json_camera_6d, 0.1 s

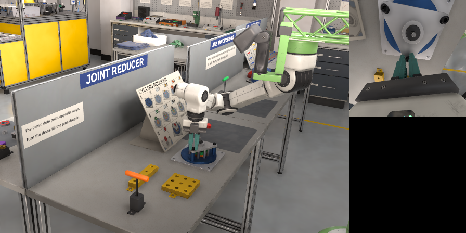R 77 122 1455, -5 93 36, 99 9 -12, 12. Base. Camera 1570, 4 -93 -36
{"arm": {"position": [0.077, 0.122, 1.455], "rotation": [0.141, -0.355, 0.924, 0.989, 0.093, -0.115], "gripper": 0.012}, "base": [0.000, 0.000, 0.000]}

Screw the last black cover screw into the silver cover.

{"arm": {"position": [0.077, 0.123, 1.456], "rotation": [0.229, -0.346, 0.910, 0.973, 0.124, -0.197], "gripper": 0.027}, "base": [0.000, 0.000, 0.000]}
